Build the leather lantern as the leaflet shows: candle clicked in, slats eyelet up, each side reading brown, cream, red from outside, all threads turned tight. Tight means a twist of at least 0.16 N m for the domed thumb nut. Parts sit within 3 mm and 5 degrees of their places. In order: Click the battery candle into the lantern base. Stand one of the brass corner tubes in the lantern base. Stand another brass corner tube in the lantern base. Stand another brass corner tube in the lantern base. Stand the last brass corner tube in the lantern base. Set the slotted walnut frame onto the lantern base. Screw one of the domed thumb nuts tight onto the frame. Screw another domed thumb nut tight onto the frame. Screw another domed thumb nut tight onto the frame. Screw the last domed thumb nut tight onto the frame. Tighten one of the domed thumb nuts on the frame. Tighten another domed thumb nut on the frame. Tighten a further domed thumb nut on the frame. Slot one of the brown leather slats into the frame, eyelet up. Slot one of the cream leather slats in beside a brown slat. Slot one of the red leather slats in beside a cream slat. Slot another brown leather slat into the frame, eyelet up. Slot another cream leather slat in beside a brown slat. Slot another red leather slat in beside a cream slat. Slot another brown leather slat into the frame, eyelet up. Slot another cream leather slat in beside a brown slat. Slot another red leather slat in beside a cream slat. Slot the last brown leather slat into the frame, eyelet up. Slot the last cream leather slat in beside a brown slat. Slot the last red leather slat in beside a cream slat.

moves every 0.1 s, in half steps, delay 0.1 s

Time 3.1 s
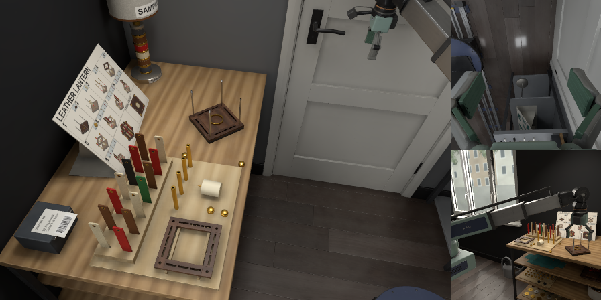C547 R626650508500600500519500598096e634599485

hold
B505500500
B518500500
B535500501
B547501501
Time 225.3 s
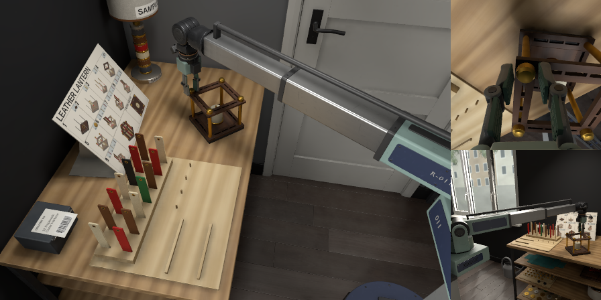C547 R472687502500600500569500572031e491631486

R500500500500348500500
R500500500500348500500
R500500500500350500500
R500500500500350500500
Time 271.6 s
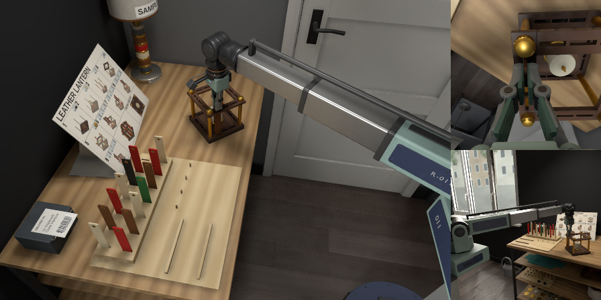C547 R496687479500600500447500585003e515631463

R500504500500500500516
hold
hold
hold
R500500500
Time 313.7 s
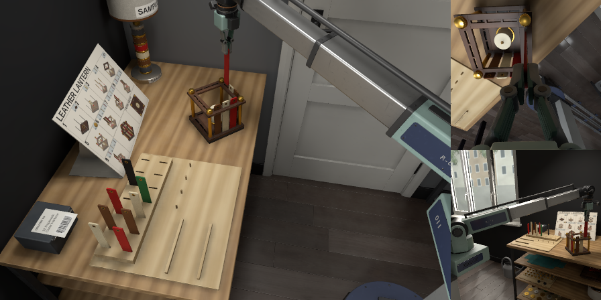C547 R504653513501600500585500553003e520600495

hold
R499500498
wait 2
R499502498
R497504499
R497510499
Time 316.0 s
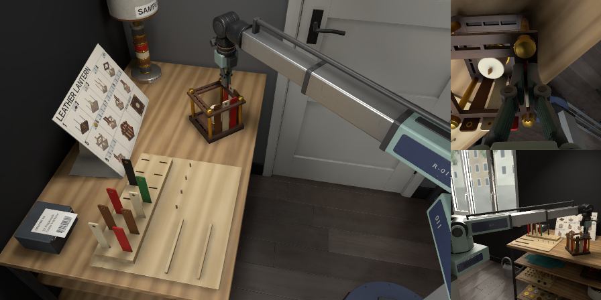C547 R504688513500600500585500553010e521632494

R500502500500500500500
hold
hold
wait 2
R500476500
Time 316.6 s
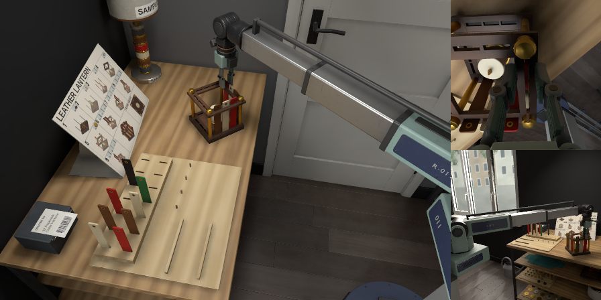C547 R504688513500600500585500553022e521632494

R497454495
R486432471500494500500
R471430437500490500500
R457446404500484500500
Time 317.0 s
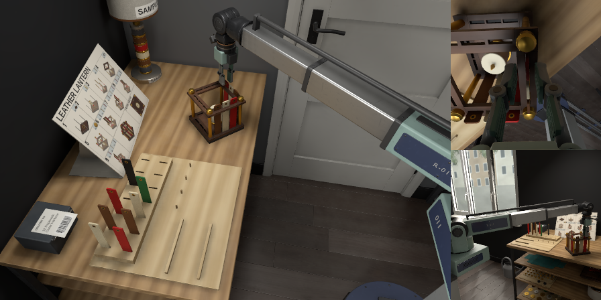C547 R503681511500600500584500554022e519624491

R447468384500480500500
R442484373500478500500
R440494370500478500500
R439498368500478500500
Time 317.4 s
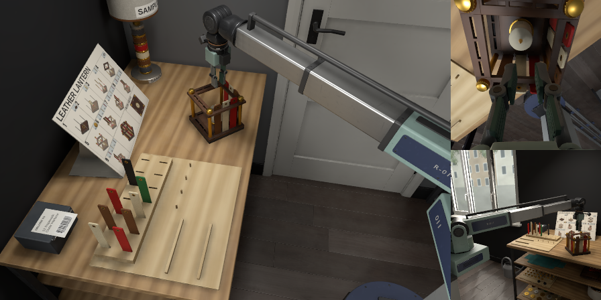C547 R496675495500600500579500562022e514621478

R439500368500478500500
R439500368500478500500
R439500368498478501500
R440500367498478501500
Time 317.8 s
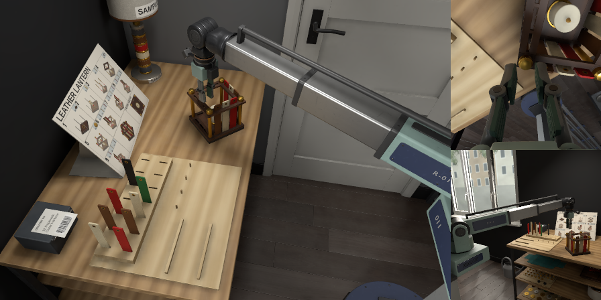C547 R486675474500600500571499571022e505621459

R439500368498478501500
R437500367500478500500
R437498367500478500500
R437498367500478500500
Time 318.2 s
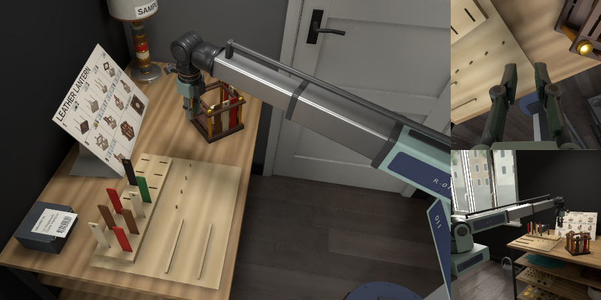C547 R476675453500600500562500579022e497621440

R440498367498478501500
R440500367498478501500
R439500368498478501500
R439500368500478500500
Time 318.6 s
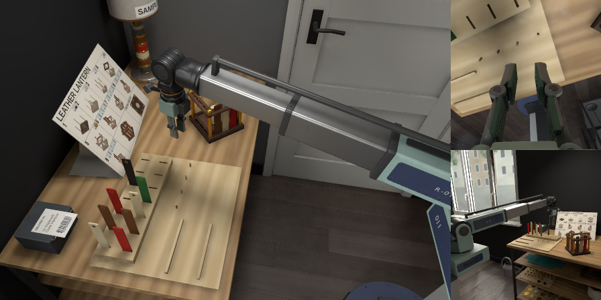C547 R466675432500600500551500586022e488620421

R439500368500478500500
R439500368500478500500
R439500368500478500500
R439500368500476500500
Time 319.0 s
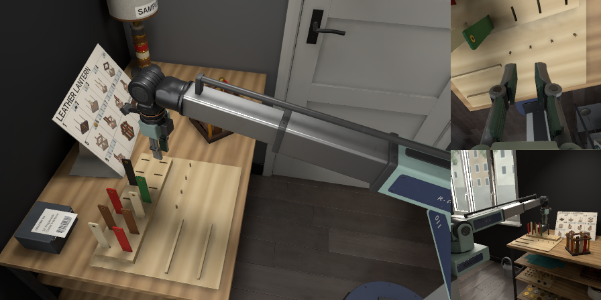C547 R456675410500600500540500591022e479620402

R439500368498476501500
R440502367498478501500
R441510372498478501500
R447532384500482500500
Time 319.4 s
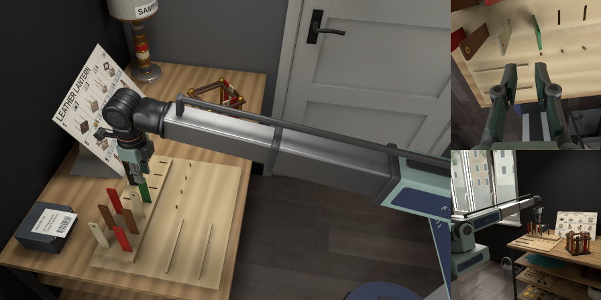C547 R446675389500600500528500596022e470620384

R456556407500484500500
R473568439
R487566468
R495546489
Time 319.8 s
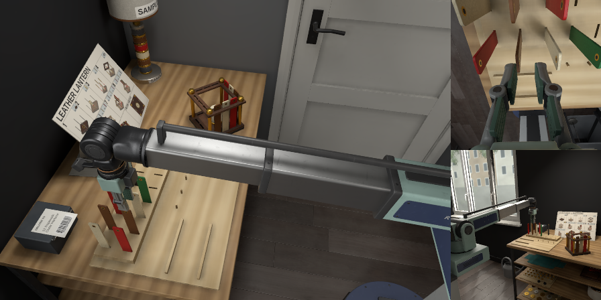C547 R438682373500600500519500598022e462626369

hold
hold
hold
hold
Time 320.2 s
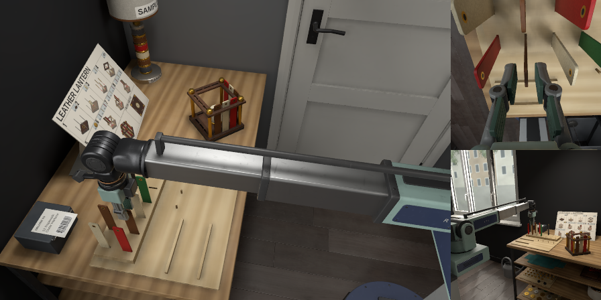C547 R437687372500600500519500598022e462631368

R500500500500500500478
hold
hold
hold
hold
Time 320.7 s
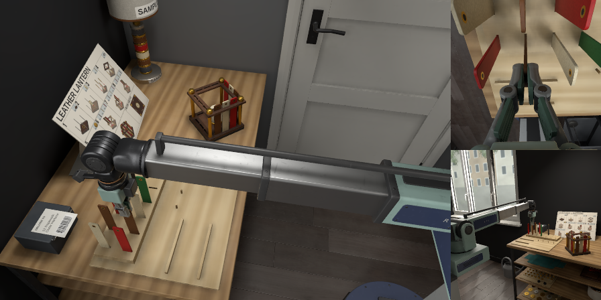C547 R437687372500600500519500598003e462631368

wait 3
R500476500
R501448502
R502408503
R503380508500498500500
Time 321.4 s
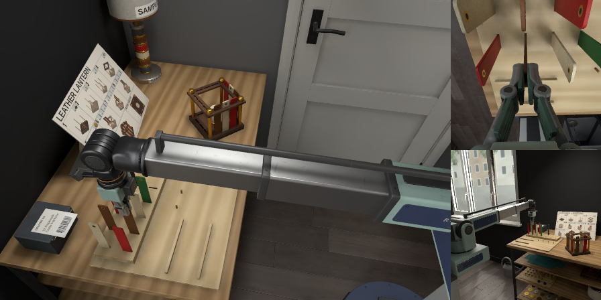C547 R437685372500600500519500598003e462629368

R506362517
R511358528500496500500
R520364549500492500500
R527378571500488500500
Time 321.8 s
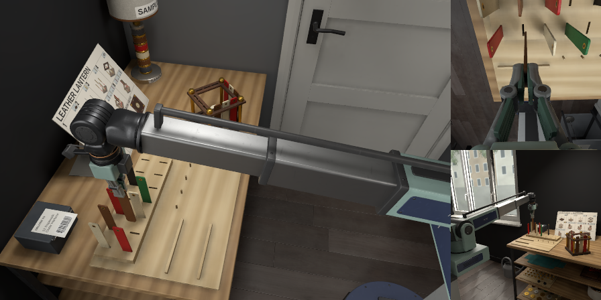C547 R438662375500600500517500599003e463606372

R536400596500486500500
R543426615499484498500
R549454628500482500500
R552478636500480500500
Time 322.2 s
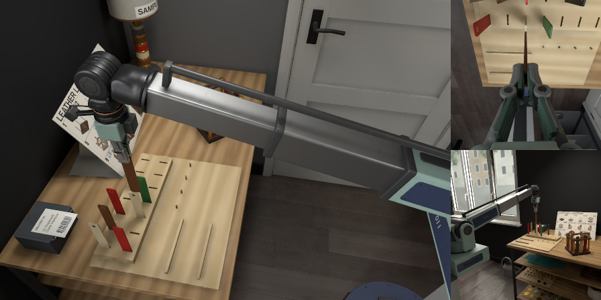C547 R443647387500600500510500599003e467595382

R554492639500478500500
R554498642500478500500
R554500642502478499500
R554500642502480499500
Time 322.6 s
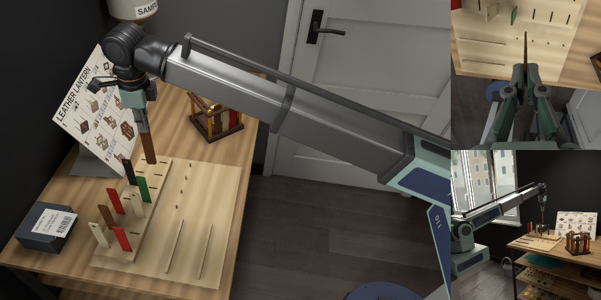C547 R452644409500600499499501600003e475593402

R555500641502480499500
R555500641500480500500
R554502642500480500500
R554502642500480500500
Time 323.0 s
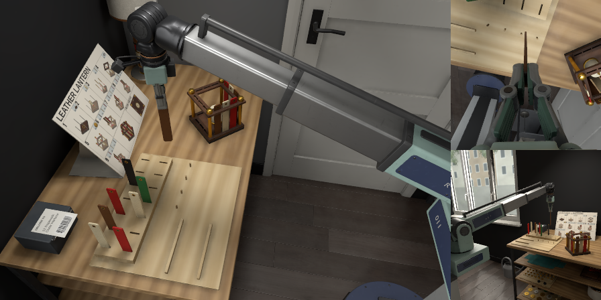C547 R461644432500600500487500599003e483593422

R554502642500478500500
R554500642500478500500
R554500642501478502500
R554500642503480501500
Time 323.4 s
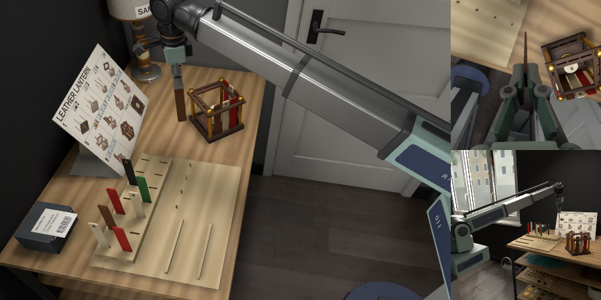C547 R469644455500600499476501597003e490593442

R555500641502480499500
R555500641502480499500
R555502641500480500500
R554502642500480500500
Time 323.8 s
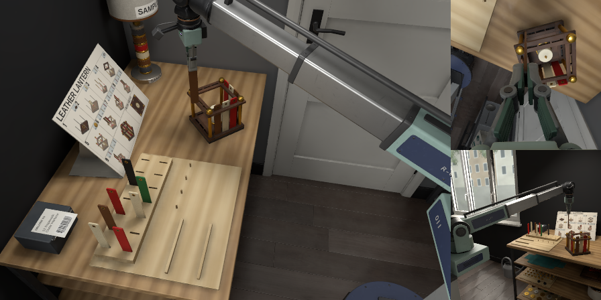C547 R478644477500600500465500594003e498593463

R554502642500478500500
R552502640500478500500
R551514631500480500500
R544528617502484499500
